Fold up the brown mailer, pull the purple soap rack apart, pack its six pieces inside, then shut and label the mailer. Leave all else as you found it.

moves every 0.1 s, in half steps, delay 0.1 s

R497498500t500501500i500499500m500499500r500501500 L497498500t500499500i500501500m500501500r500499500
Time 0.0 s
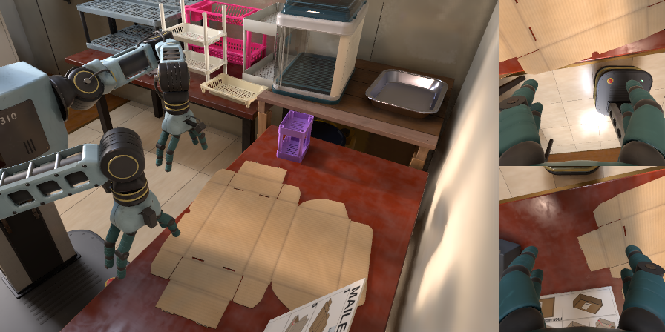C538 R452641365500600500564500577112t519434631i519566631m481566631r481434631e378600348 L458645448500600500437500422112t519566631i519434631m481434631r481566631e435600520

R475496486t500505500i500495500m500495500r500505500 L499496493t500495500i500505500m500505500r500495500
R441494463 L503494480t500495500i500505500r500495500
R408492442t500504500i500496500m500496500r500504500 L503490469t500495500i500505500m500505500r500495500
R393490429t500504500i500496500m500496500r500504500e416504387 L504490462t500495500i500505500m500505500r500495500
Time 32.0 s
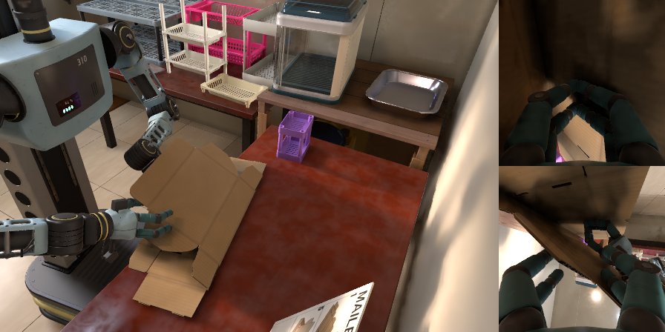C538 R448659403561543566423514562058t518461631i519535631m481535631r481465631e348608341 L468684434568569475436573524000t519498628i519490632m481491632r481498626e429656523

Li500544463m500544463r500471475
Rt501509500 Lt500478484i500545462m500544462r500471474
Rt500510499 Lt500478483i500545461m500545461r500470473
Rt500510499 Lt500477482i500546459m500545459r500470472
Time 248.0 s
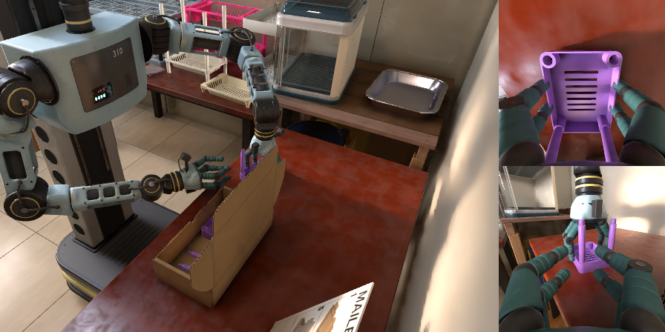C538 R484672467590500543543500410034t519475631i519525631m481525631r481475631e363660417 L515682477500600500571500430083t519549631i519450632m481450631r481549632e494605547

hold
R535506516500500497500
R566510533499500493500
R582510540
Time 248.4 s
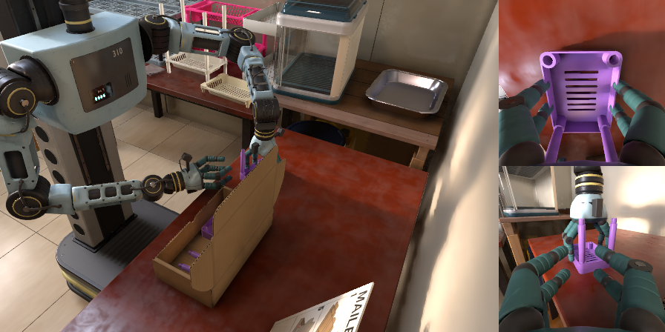C538 R486673468590499543543499410034t519475631i519525631m481525631r481475631e364660419 L515682477500600500572500430083t519549631i519450632m481450631r481549632e494605547

R568504537
R541500521
R520500509
hold
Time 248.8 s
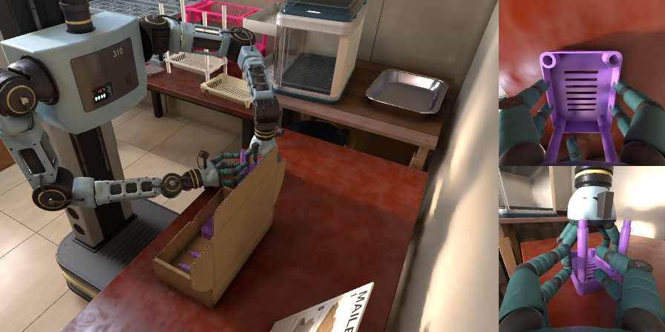C538 R497674473590497543543497410034t519475631i519525631m481525631r481475631e375661428 L515682477500600500571500430083t519549631i519450632m481450631r481549632e494605547

Rt500504500i500495500m500496500r500505500
R500500500
Rt500504500i500495500m500496500
Rt500504500i500495500m500496500r500505500
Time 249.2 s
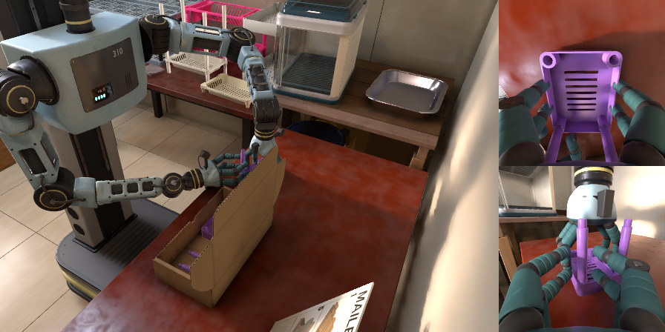C538 R497674473590497543543497410027t519478631i519521631m481522631r481479631e376661428 L515682477500600500571500430083t519549631i519450632m481450631r481549632e494605547

Rt500504500i500495500m500496500
Rt500504500i500495500m500496500r500504500
Rt500504500i500495500m500496500r500504500
Rt500504500i500495500m500496500r500504500
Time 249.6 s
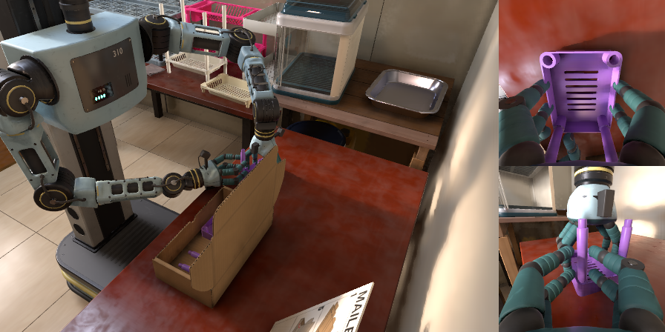C538 R497674473590497543543497410017t519483631i519516631m481517631r481483631e376661428 L515682477500600500571500430083t519549631i519450632m481450631r481549632e494605547

Rt500504500i500495500m500496500r500504500
Rt500504500i500499500m500496500r500504500
Rt500499500i500500499m500498500r500499500
Rt500503499i500493497m500495498r500505498
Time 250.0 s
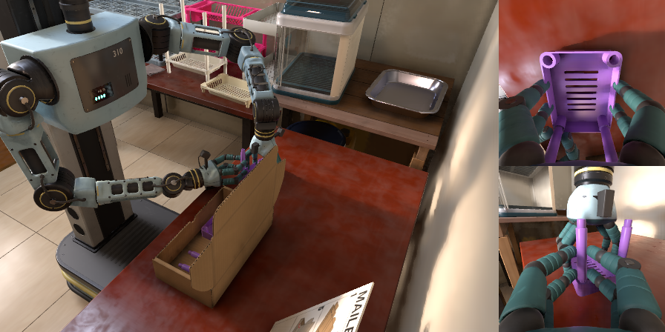C538 R497674473590497543543497410012t519486631i519514632m481514631r481486631e376661427 L515682477500600500571500430083t519549631i519450632m481450631r481549632e494605547

Rt500506497i500486495m500490496r500511496
Rt500510496i500483494m500486494r500515494
Ri500485494
hold
hold
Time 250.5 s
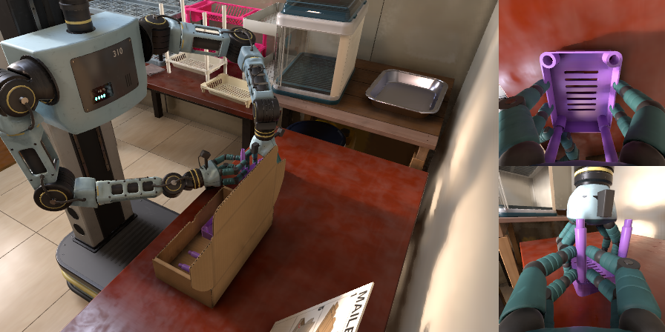C538 R497674473590497543543497410009t519487630i519512631m481513630r481488631e376661428 L515682477500600500571500430083t519549631i519450632m481450631r481549632e494605547

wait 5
Rt500516492i500475486m500476487r500525487
Rt500526485i500462473m500463474r500537474
R500494500500500503500t500529482i500458466m500459468r500541467
R501488499503498506500r500541467 L499510501500502500500
R500488497503490506500 L499510496500512500500
R500488497501480504500 L499510487500524500500
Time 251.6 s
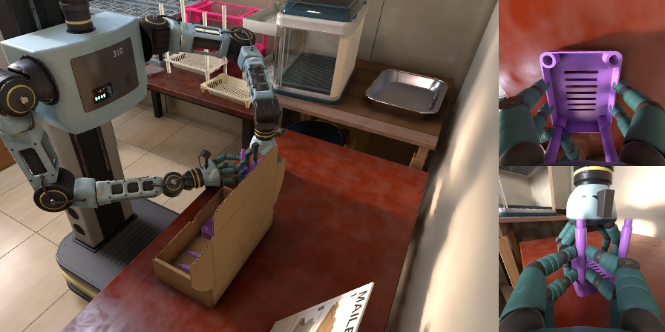C538 R498674473590499543543498410007t519488630i519511631m481512630r481489630e376661426 L515682477500600500571500430083t519549631i519450632m481450631r481549632e494605547

R500490494500472503500 L499512482501534499500
R500492494499470501500 L499512479501538499500
R501494493500468500500 L497512480501538499500
R501502493501470499500 L497510480500536500500
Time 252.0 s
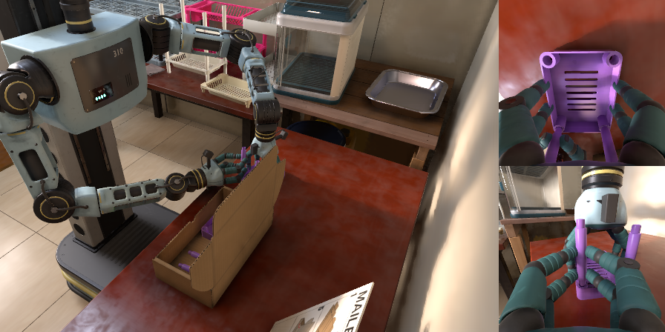C538 R498672473584500554554500416007t519488630i519511630m481512630r481489630e382659413 L515682474500600500559500420083t519549631i519450632m481450631r481549632e495605545

R501502496501478499500 L497510486500526500500
hold
hold
hold
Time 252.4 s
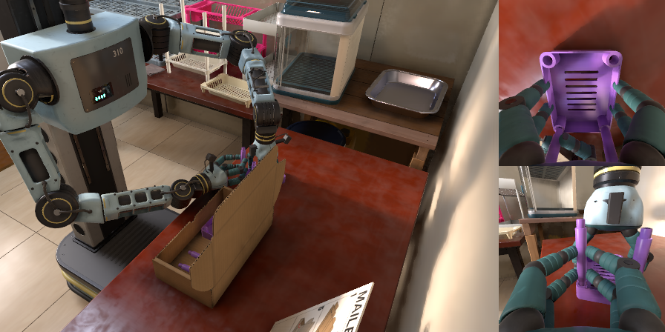C538 R498672473576499565565500424007t519488630i519511630m481512630r481489630e387656408 L515682472500600500546500411083t519549631i519450632m481450631r481549632e495606543

R500494500
R500490500
R500484500
R493484496
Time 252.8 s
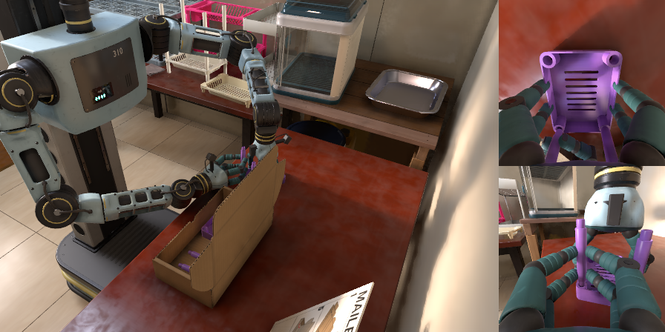C538 R498671473576499565565500424007t519488630i519511630m481512630r481489630e388656406 L515682472500600500545500411083t519549631i519450632m481450631r481549632e495606542

R465488470
R437490445500500503500
R435478446499506513500
R451462464497514523500
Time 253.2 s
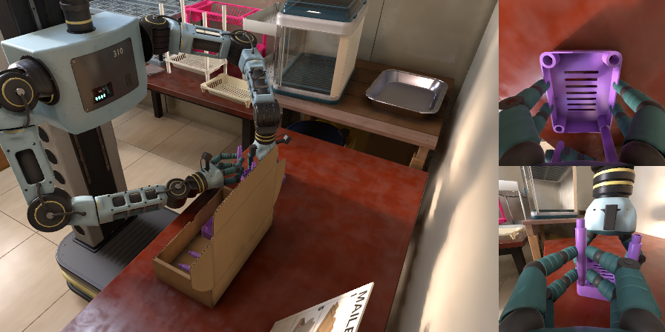C538 R492669467576501565565500424007t519488630i519511630m481512630r481489630e381654397 L515682472500600500545500411083t519549631i519450632m481450631r481549632e495606542

R469452483497522531500e524426394
R475450489497526537500e541422408 L497508503
R476452490497530537500 L489502514500492500500
R476454490497530537500e533454459 L476496530500484500500
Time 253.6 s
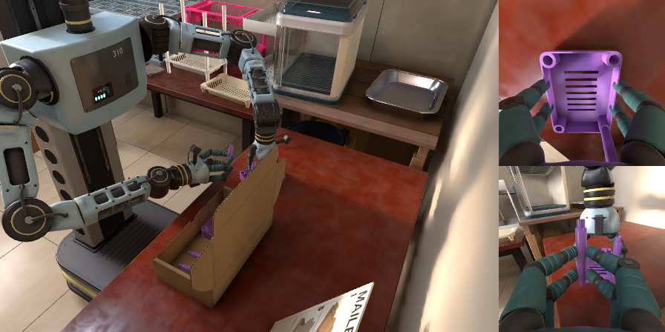C538 R487662464582513556556508417007t519489629i519511630m481512630r481489630e384645384 L515682472500600500545500411083t519549631i519450632m481450631r481549632e495605542

R479460484497528537500e524466473 L459494555499472501500e489488557
R480466474498522538500e517472480 L447494572499464501500
R483476460498518541500m500459467e510470479 L439496583500458503500
R486484449501514544500e507466473 L439500580500458503500
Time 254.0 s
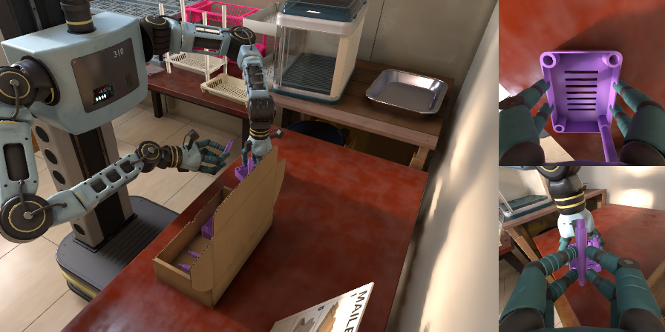C538 R483656461585532542539518409007t519489629i519511630m481512630r481489630e388638378 L510681479500600500556500417083t519549631i519450632m481450631r481549632e494604551

R489490443503512545500e510458470 L456506558500468503500
R490492439503512545500 L474514531
R492492438503514545500
R492492438503516545500
